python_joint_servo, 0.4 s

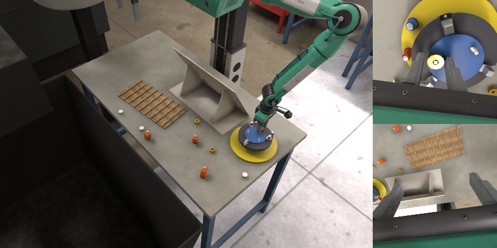R joints 90 16 -69 102 -85 111 -93, 501 5 1400, 0 0 -100, 0 -100 0, 110. L joints 26 96 -92 115 53 -31 -43, 214 546 953, 1 0 -100, 99 10 1, 34. Torso joints 909. Base. Camera 1043 1001 2023, -42 -50 -76, -76 65 -1
right.servo_j([1.573, 0.277, -1.200, 1.782, -1.488, 1.934, -1.621])
right.gripper.move(0.110)
left.servo_j([0.459, 1.668, -1.600, 2.011, 0.928, -0.536, -0.755])
left.gripper.move(0.034)
torso.move(0.909)
base.move(0.000, 0.000, 0.000)

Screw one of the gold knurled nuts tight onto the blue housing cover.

right.servo_j([1.575, 0.276, -1.198, 1.780, -1.486, 1.935, -1.621])
left.servo_j([0.519, 1.672, -1.652, 2.014, 0.937, -0.542, 0.127])
torso.move(0.907)
